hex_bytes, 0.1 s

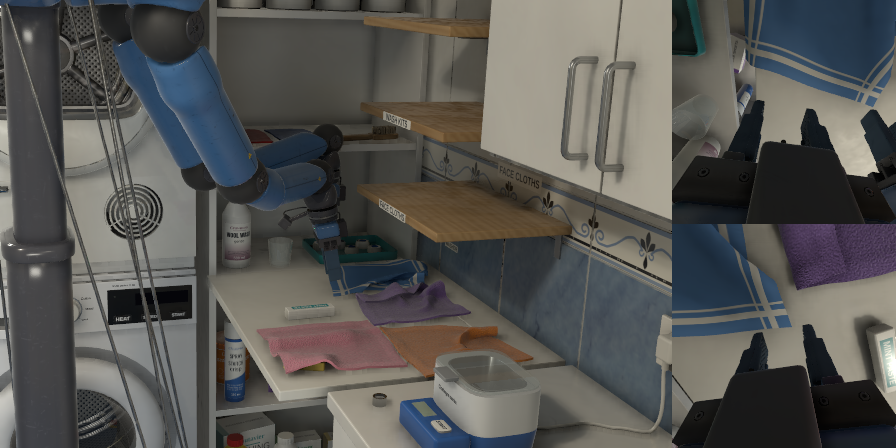R 15 620 1971, 19 98 3, 16 0 -99, 42. L -8 570 2132, 0 100 -1, 22 -1 -97, 44. Base. Camera 677, 1 25 97, 100 -3 0

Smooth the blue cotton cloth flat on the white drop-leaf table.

81E7E08148008008008CC7FE7FC7FB8007FF83686F800800800
